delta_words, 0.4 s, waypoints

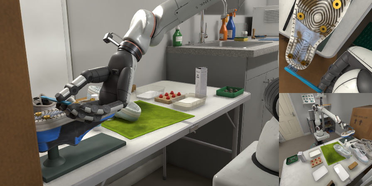R -176 167 601, -76 9 -65, 9 100 2, 0, tips 20 54 176, 30 74 178, 6 75 178, -18 74 173, -39 74 155. Base. Camera 1072, -1 24 97, 100 3 0

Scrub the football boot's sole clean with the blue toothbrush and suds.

R left 3 down 31 away 11 cw 1 tipright 2t498541481i497471486m500493497r502491496l500501500 B500500500
